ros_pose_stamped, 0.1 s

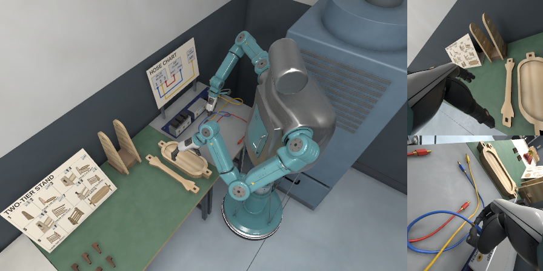R 272 -403 71, -11 -30 -95, 60 74 -30, 1, tips 18 35 106, 18 58 107, 6 45 63. L 469 62 286, 0 0 -100, -100 0 0, 96, tips 15 12 123, 21 -106 124, 4 -106 125. Base. Camera 475 750 1315, -8 -61 -79, -99 13 0
right_pose: {position: {x: 0.2725, y: -0.4025, z: 0.0714}, orientation: {x: -0.322, y: -0.933, z: 0.162, w: 0.002}}
right_gripper: {position: 0.0012}
right_thumb: {thumb_x: 0.0184, thumb_y: 0.0352, thumb_z: 0.1058}
right_index: {index_x: 0.0184, index_y: 0.0580, index_z: 0.1070}
right_middle: {middle_x: 0.0065, middle_y: 0.0450, middle_z: 0.0629}
left_pose: {position: {x: 0.4689, y: 0.0620, z: 0.2858}, orientation: {x: -0.707, y: 0.707, z: 0.000, w: 0.000}}
left_gripper: {position: 0.0960}
left_thumb: {thumb_x: 0.0152, thumb_y: 0.0120, thumb_z: 0.1231}
left_index: {index_x: 0.0212, index_y: -0.1056, index_z: 0.1242}
left_middle: {middle_x: 0.0041, middle_y: -0.1062, middle_z: 0.1253}
base: {forward: 0.0000, left: 0.0000, turn_left: 0.000}

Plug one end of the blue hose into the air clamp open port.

right_pose: {position: {x: 0.2760, y: -0.4061, z: 0.0695}, orientation: {x: -0.363, y: -0.917, z: 0.166, w: 0.009}}
right_gripper: {position: 0.0000}
right_thumb: {thumb_x: 0.0203, thumb_y: 0.0549, thumb_z: 0.0928}
right_index: {index_x: 0.0228, index_y: 0.0390, index_z: 0.0946}
right_middle: {middle_x: 0.0065, middle_y: 0.0450, middle_z: 0.0628}
left_pose: {position: {x: 0.4688, y: 0.0620, z: 0.2858}, orientation: {x: -0.707, y: 0.707, z: 0.000, w: 0.000}}
